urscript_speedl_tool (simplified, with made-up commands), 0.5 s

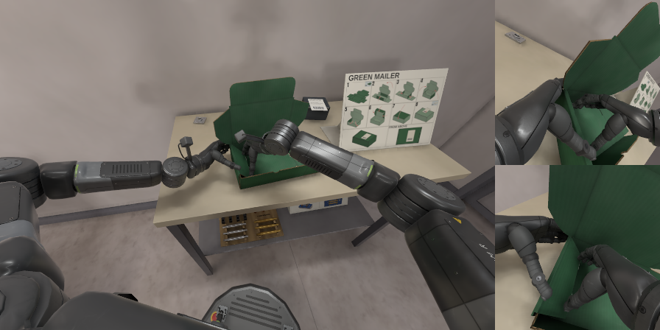R -5 456 441, -29 95 -5, -18 0 98, 93, tips 9 -9 124, 19 99 125, 4 100 125, -12 100 121, -27 98 105. L -39 422 451, 95 28 13, 15 -5 -99, 96, tips 14 26 115, 21 -120 115, 4 -120 117, -12 -121 113, -28 -116 93. Base. Head 13 45. Camera 1385, -1 73 68, 100 1 0

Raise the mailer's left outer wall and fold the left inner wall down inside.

right: speedl(in_tool([0.032, -0.003, 0.020, 0.00, -0.10, 0.00]), a=5)
right: rq_move(46)
right: set_thumb([0.012, 0.007, 0.000])
right: set_index([0.001, 0.001, 0.001])
right: set_middle([0.000, 0.000, 0.000])
right: set_ring([0.000, 0.000, 0.000])
right: set_little([0.000, 0.000, 0.000])
left: speedl(in_tool([0.000, 0.001, -0.001, 0.00, 0.00, 0.00]), a=5)
left: rq_move(0)
left: set_thumb([0.002, -0.001, 0.002])
left: set_index([0.000, 0.000, 0.000])
left: set_middle([0.000, 0.000, 0.000])
left: set_ring([0.000, 0.000, 0.000])
left: set_little([0.000, 0.000, 0.000])
set_base([0.000, 0.000, 0.000])
set_head([0.00, 0.00])
